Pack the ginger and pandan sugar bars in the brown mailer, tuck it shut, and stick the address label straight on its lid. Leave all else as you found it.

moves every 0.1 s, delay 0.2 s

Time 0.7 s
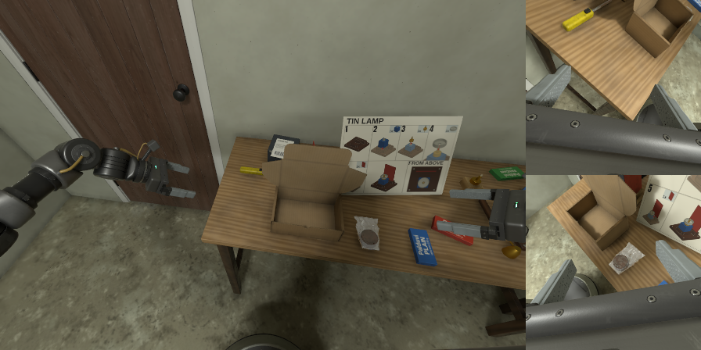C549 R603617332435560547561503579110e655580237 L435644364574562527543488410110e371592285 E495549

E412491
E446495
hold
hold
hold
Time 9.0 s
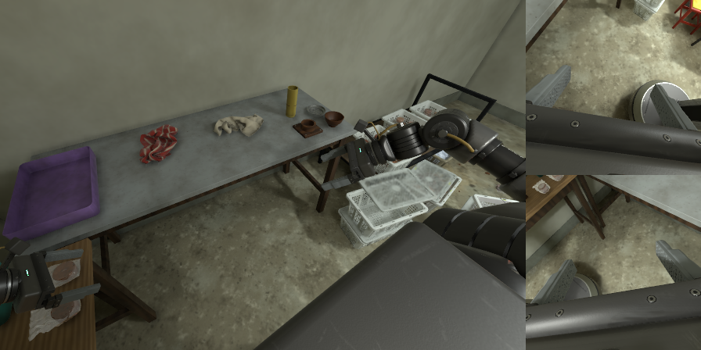C546 R543618368421560511516503599110e633581310 L394642307549571551571500430110e359591210 E466546

E591509
E613511
E618512
E604511
E573508
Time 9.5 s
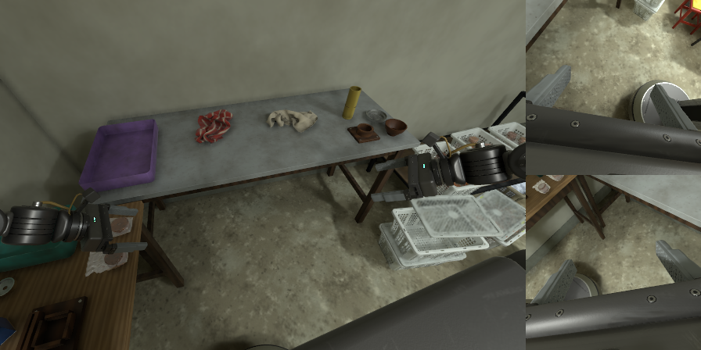C548 R591617343430560539551503586110e653580256 L430641341565571529541500409110e362590264 E488548

hold
hold
hold
hold
hold
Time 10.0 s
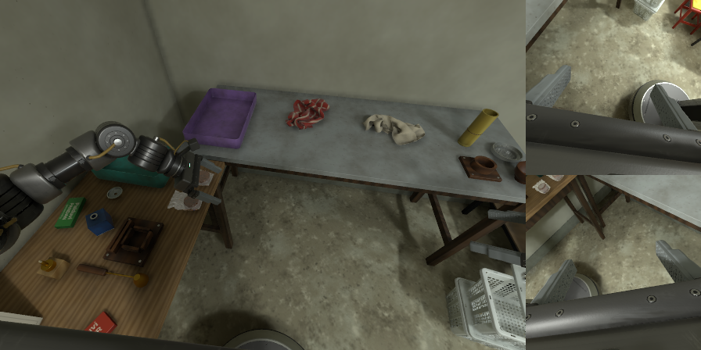C550 R621617311446560559575503566110e654579208 L467641358570571508510500401110e379590306 E506550

hold
L498499500500499500496
L490497500500496499500
L480495500501492498487
L467493500502487496500
L458490500502483495492
L452489500502481495500
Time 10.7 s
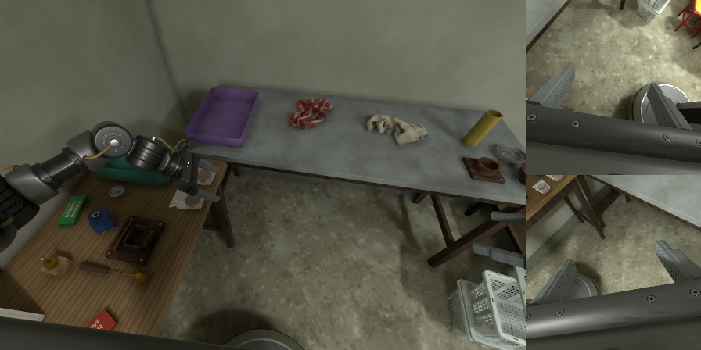C550 R621617310446560559575503566110e653579207 L463639358571569513517501401097e372589300 E506550

L449488500502480495491
L446490500502481495500
L443491499501481496500
L441493499501482497500
L440495499501483498500
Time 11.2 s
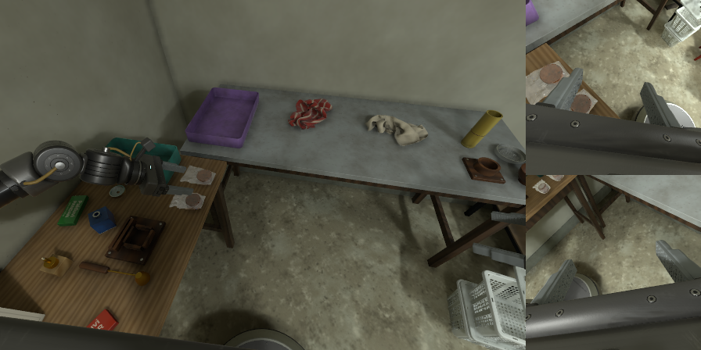C550 R621617310446560559575503566110e654579207 L438634358568563538548501412080e355582279 E506550

L438498499500484498500
L439499498499485499500
L439500498499486499500
L439500498499487500500
L438501497499487500500
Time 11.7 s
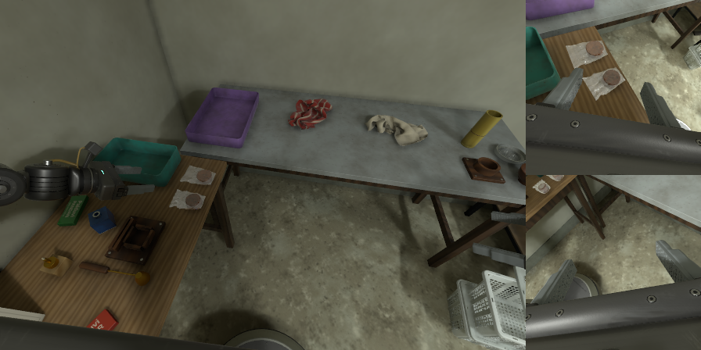C550 R621617310446560559575503566110e654579207 L411632357558561554569499427080e347569265 E506550

L439502497499486500500
L439506497499485500500
L440511498499485500500
L440516498499484500500
L441523497498483501500
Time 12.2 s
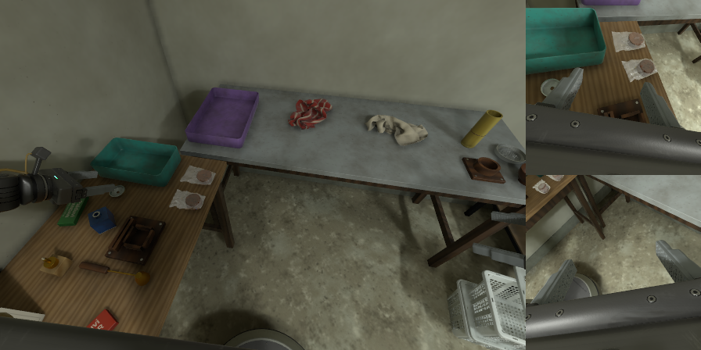C550 R621617310446560559575503566110e654579207 L381633356544562565584498446080e343555258 E506550

L445529497497482502500
L448534497496481502500
L451539497496481502500
L453542497496481502500
L455543497496481502500
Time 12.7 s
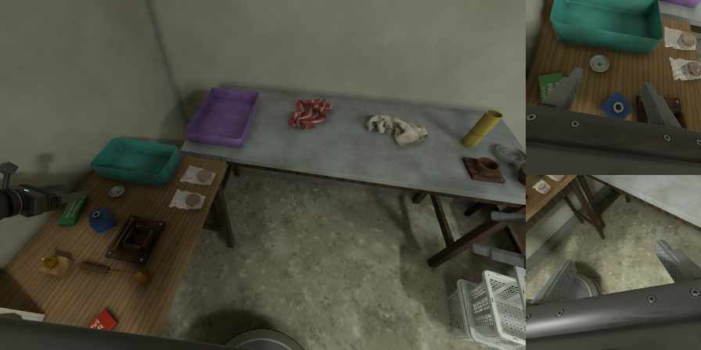C550 R621617310446560559575503566110e654579207 L353645354523565572596497472080e343557257 E506550

L457542497496482502500
L465536497497485502500
L474528498498488501500
L486515499499493501500
L495505500
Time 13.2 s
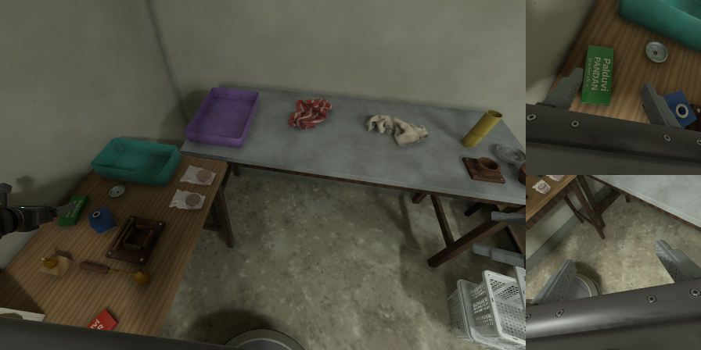C550 R622617310446560559575503566110e654579207 L330666352498570571600499503080e347575259 E506550

hold
L501500500
hold
hold
L500509509500499500497
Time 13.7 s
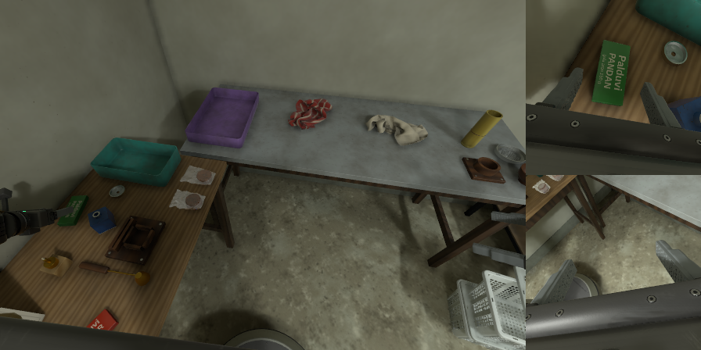C550 R621617310446560559575503566110e654579207 L327669352495571571600500508080e347576260 E506550

L499518518
L498525525
L497525526500500500496
L498525524
L499521520500500501496
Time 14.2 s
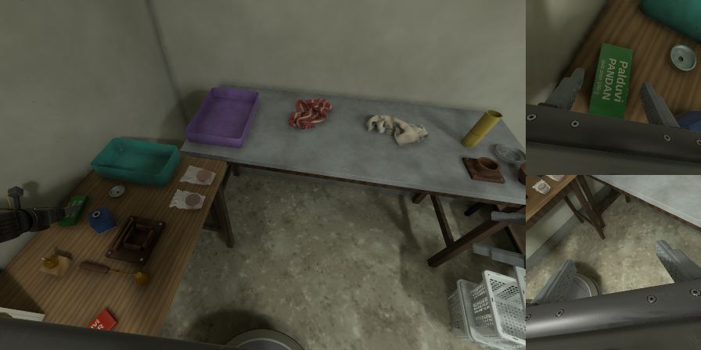C550 R621617310446560559575503566110e654579207 L326677361495571571600499508073e353588267 E506550

L500512513
hold
L499500500
L500500499500499500496
hold
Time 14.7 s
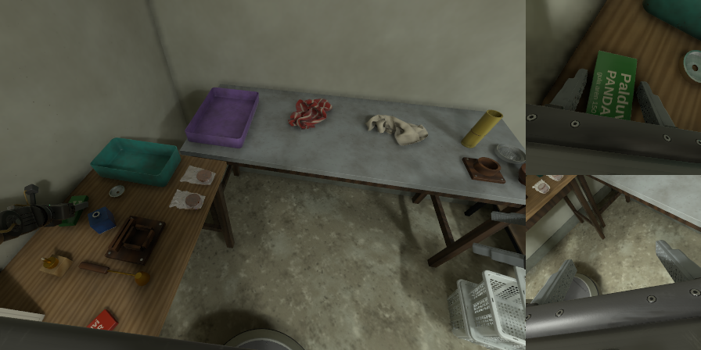C550 R621617310446560559575503566110e654579207 L326683366494570571600500508069e360595275 E506550

L500500500500500500496
hold
L500500500500500500496
hold
L500499500500500500496
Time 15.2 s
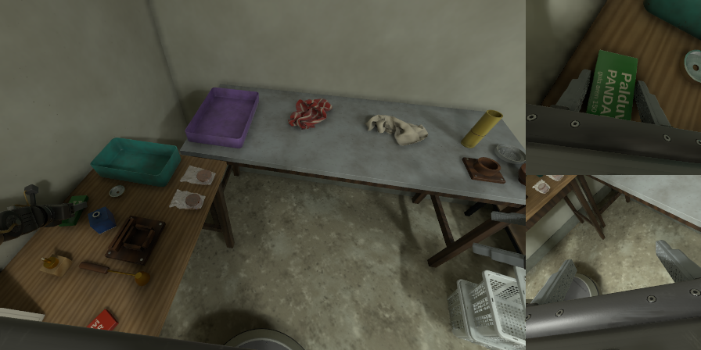C550 R621617310446560559575503566110e654579207 L326683366494571571600500508057e360595275 E506550

hold
L500499500500500500496
hold
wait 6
R495505507499501499496 L500487497
R489510516498502498500 L501474494
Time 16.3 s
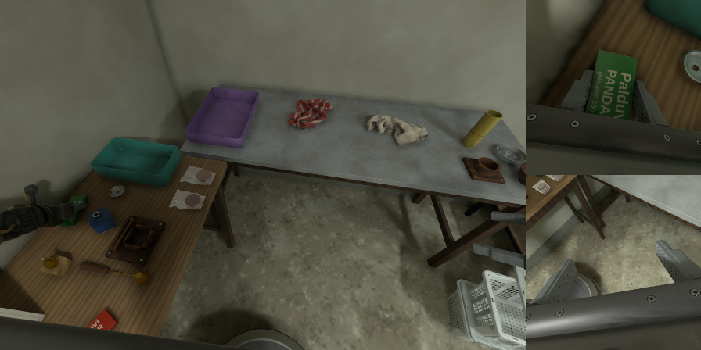C550 R621617310446560559575503566110e654579207 L326683366494571571600500509055e360595275 E506550

R483515526497503497500 L503461490500502500500
R480518530497504497500 L508456488500504499500
R480518529497505497496 L511458488501505499500
R484515524497504497500 L516466489502506498500
R487513521497504497496e500509528 L518472490502507498500
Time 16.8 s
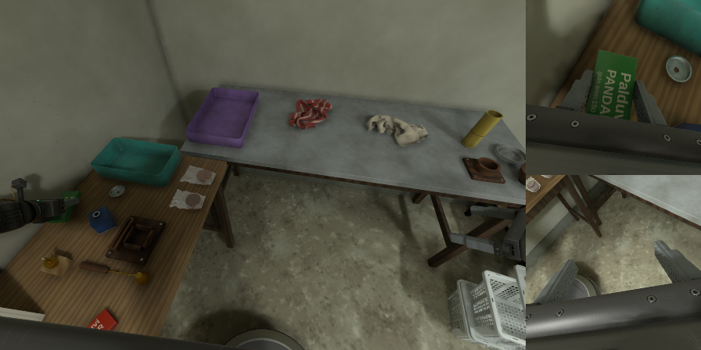C550 R615622319450564559578503563106e657574216 L327670363495571571600500507055e351583267 E506550

R488513521498504498500e492533526 L518474490502508499500
R482517527497504498496e485550533 L523467487503511499500
R477521534496505496500 L531459483503514498500
R474523539495505495496 L537456480504515497500
R473523539495505495500 L542459478504516497500
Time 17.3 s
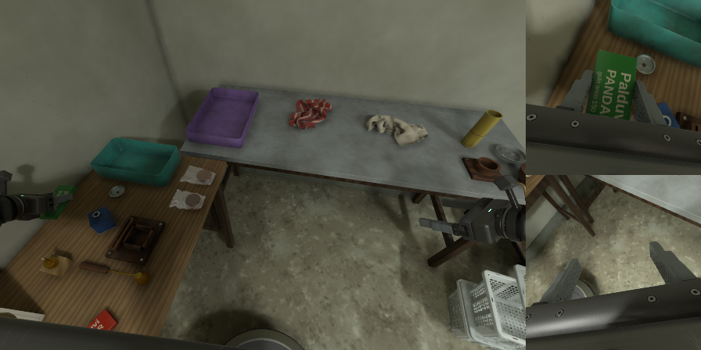C550 R606631332458570558583502556094e654587236 L338652357507567573600498492055e344561258 E506550

R477519533496505496496 L546466475504516497500
R483515524497504497500 L548471473504516498500
R491509513498502498496 L552479469504515498500
R497503505499501499500 L554485468504514498500e501481493
R500500500 L555492468503513497500e501489496
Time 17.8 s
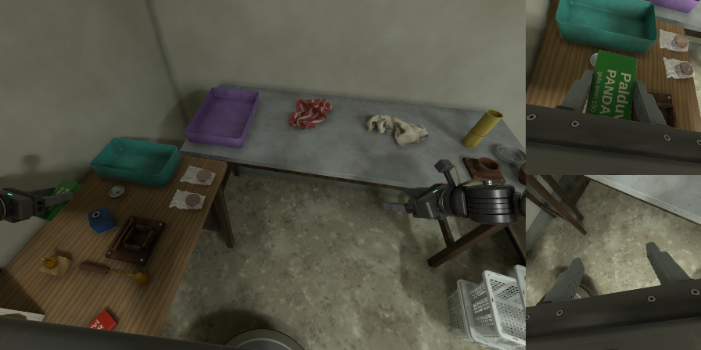C550 R595641348467576556587500550082e644599256 L360635345529562573594496466055e343540254 E506550

L555496468503513497500e500495496
L555500467503514498500e500499499
L554500469504513498500
R500500500500500500497 L555502468503514498500
L555503467504516497500
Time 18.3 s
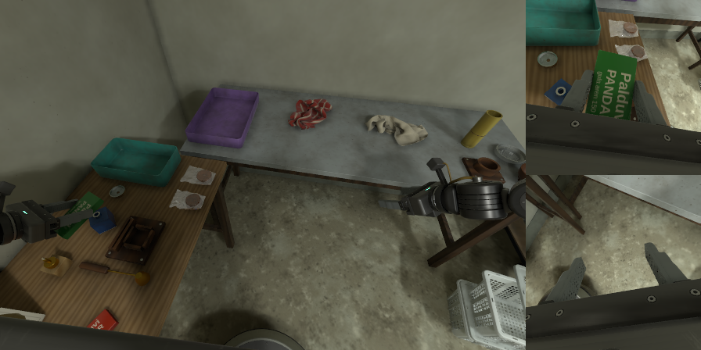C550 R595641349468577556587500549082e643599256 L384632331545558568585495448055e343537253 E506550

L554505467504518497500
L552508468505519497500
L549510470505520497500
L546511471504520497500
L538510476504517498500
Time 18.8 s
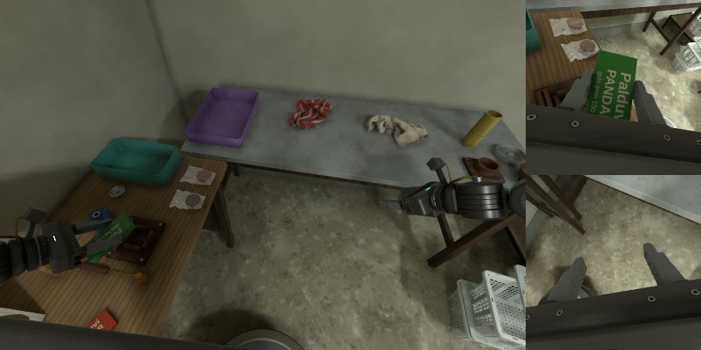C550 R595641349468577556587500549079e643599256 L413635314566550555565497424055e342547254 E506550

L530508481503513498500
L517504488502508499500
L507501495
hold
hold
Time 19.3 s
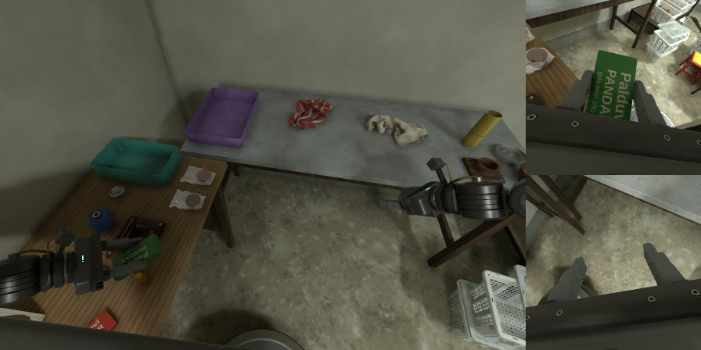C550 R595641349468577556587500549079e643599256 L428639304579545542547500412055e343555254 E506550

hold
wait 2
R500496500e500497500 L500496500e500496500
R500489500e500490500 L500488500e500489500
R500480500e500481500 L500479500e500480500
R500474499e501475500 L500474500e500474500
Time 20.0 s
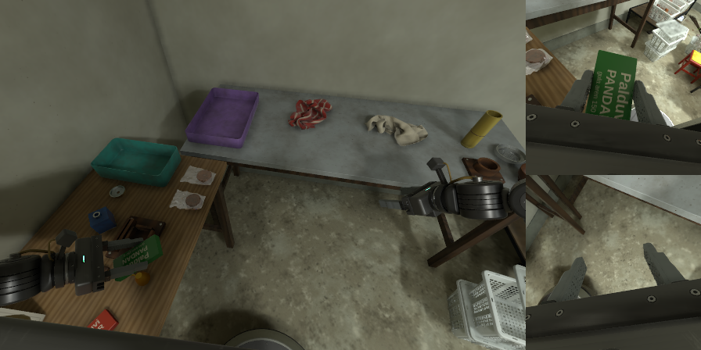C550 R595641349468577556587500549079e643599256 L428638304579545541546500411055e343554254 E506550

R500471499e501474501 L500472499e500472500
R500473500e501475501 L500473499e500474500
R500479500e499479500 L500479500e500479500
R500488500e498484498 L500487500e500487500
L500496500
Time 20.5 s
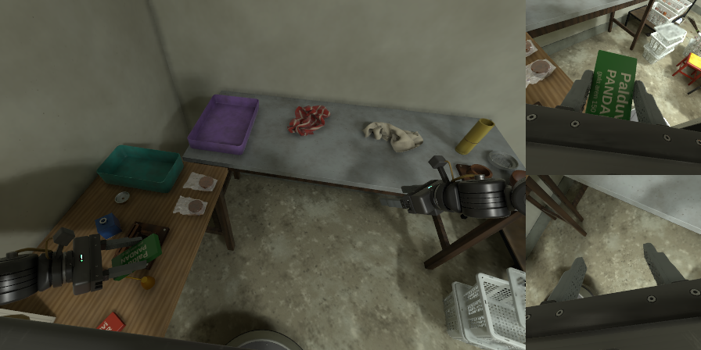C550 R595639349468577556587500549079e643600257 L428637304579545541546500411055e343554254 E506550

R500500500
hold
hold
hold
hold
B495500504
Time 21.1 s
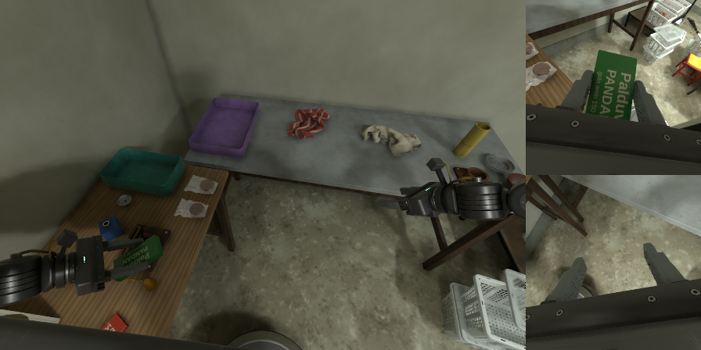C550 R595641349468577556587500549079e643599256 L428639304579546541546500411055e343555254 E506550

B487500510
B478500518
B469499525
R499497496 L498498495 B461499531
R499498498 B454498537
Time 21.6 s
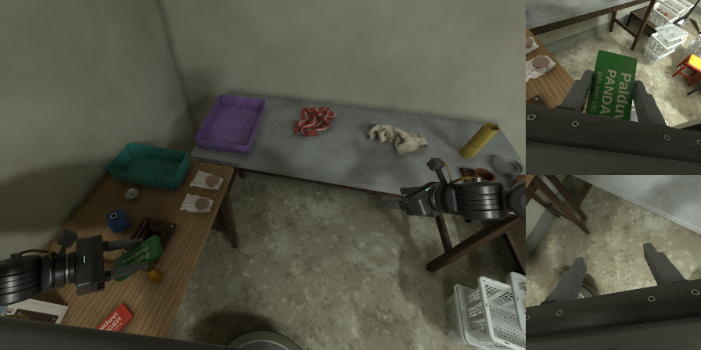C551 R595642349468577556587500549079e643599255 L428639304579546541546500411055e342555253 E506550

B447498541
B441498547
R500499498 B437497549
B433497554
L500499498 B429496556
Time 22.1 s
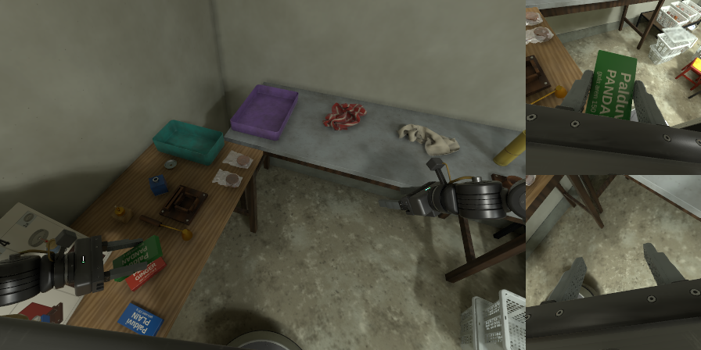C551 R595641349468577556587500549079e643599256 L428639304579546541546500411055e343555254 E506550

R500499499 B427496557
B427496558
B427496557
B430496555
B432496554
